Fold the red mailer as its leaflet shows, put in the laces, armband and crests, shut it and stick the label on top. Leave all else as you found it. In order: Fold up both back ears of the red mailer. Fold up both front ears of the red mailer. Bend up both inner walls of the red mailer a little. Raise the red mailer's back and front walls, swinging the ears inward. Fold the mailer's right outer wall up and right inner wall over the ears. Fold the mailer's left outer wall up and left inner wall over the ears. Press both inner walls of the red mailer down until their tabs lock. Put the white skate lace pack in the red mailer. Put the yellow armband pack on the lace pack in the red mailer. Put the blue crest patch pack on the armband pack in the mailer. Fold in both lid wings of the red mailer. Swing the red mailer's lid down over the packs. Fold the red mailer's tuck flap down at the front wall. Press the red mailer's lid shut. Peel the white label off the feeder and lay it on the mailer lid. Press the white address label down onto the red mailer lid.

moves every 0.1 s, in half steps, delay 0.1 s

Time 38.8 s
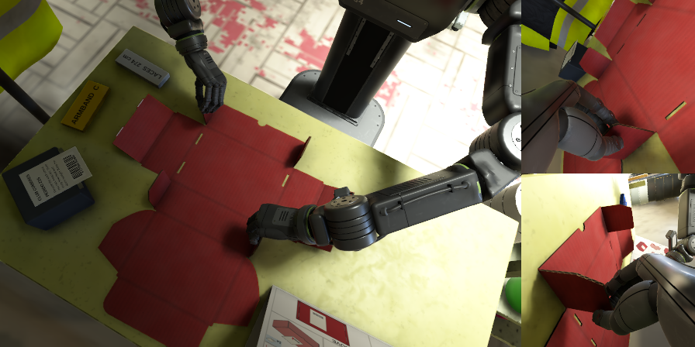C570 R482665350477581446588493452008t513529604i517550605m503549605r490548602l476549592e465610454 L516665281483597481592509461005t512470605i518453606m503452605r490451602l476451592e611615307

Rt500504500i500495500m500496500 Lt500495500m500505500r500505500
R500504502497500494500t500504500i500495500m500496500 L506506499503500506500t501494498i499504498m500502499r500507500l500505500
R494510505495500488500i500495500m500495500 L510512497503500510500t503480491i499510495m500504497r500503499
R492510501502500484500t501512495i500494497m500498498r500498500l501499500 L510512499499500510500t505469482i499515492m501506495r501505498
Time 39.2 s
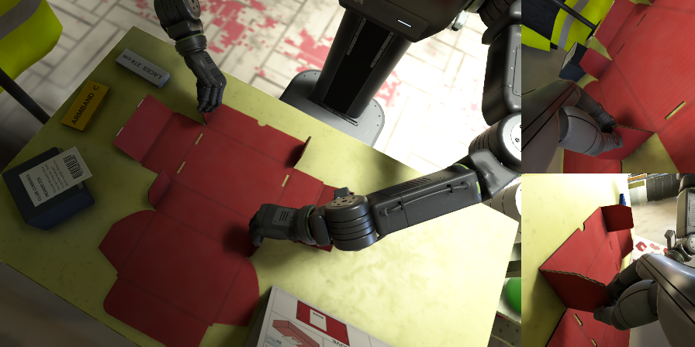C570 R482665350478581445587491452001t512532605i517545606m503546605r490543602l476544592e465610454 L516665281481596482591510461000t512469605i517457605m503456605r489456603l476457592e611616307

R491506493512500483500t504525488i499489494m500495497 L508510503495498509500t506466480i499516492m501507496r501507497
R492502485526500481500t506534479i499484490m501493495 L507508505489498507500i499518491r501507497l501501500
R490500479536500478500t506531481 L507508509485498508500m500508496
R489498475540498478500t506530482i499482491m501490495l500499499 L507508513481500510500r502508496
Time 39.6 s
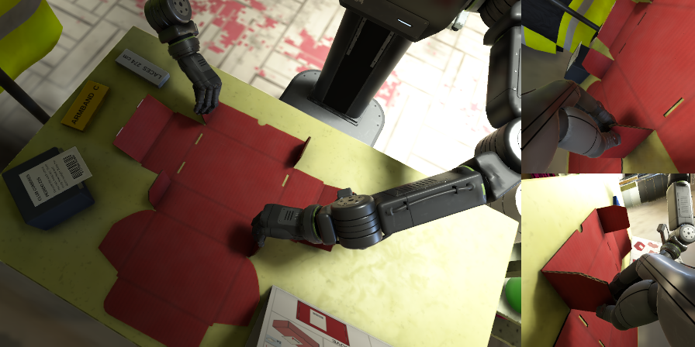C570 R481666349487586452586486452000t512536603i517545605m503546605r490541603l477543592e464611452 L517666281476595478591514461000t512466604i517457605m504456604r488455603l477459592e615618307

R487498473542498478500t506528484m500489495e490482417 L508508515479500510500
R489500469544500477500i499481491e493482412 L508506517477500510500
R489502467546500479500e496482404 L508508517475500511500
R488508463545498485500e502486397 L508508517475500511500
